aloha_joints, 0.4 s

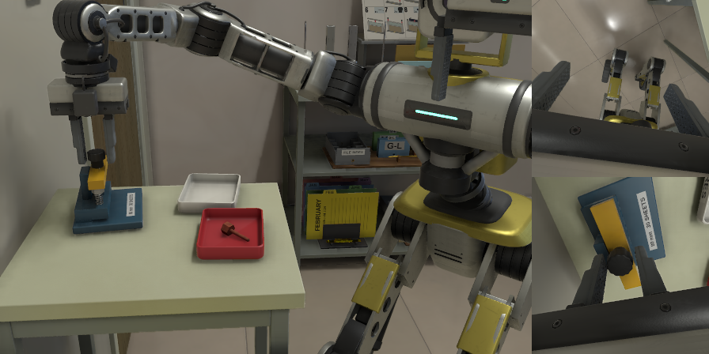R joints 124 46 -120 62 -68 97 -35, 520 -388 106, 0 0 -100, -72 69 0, 34. L joints 154 31 -119 87 -39 103 -132, 369 164 263, 0 0 -100, 0 -100 0, 110. Torso joints 224. Base. Camera 997 357 418, -71 -59 -38, -64 77 0
[2.690, 0.543, -2.081, 1.524, -0.674, 1.801, -2.305, 1.00, 2.165, 0.810, -2.091, 1.086, -1.186, 1.692, -0.609, 0.31, 0.224, 0.000, 0.000, 0.000]

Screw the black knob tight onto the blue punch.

[2.691, 0.542, -2.081, 1.522, -0.673, 1.802, -2.306, 1.00, 2.136, 0.817, -2.036, 1.083, -1.221, 1.716, -1.474, 0.31, 0.223, 0.000, 0.000, 0.000]
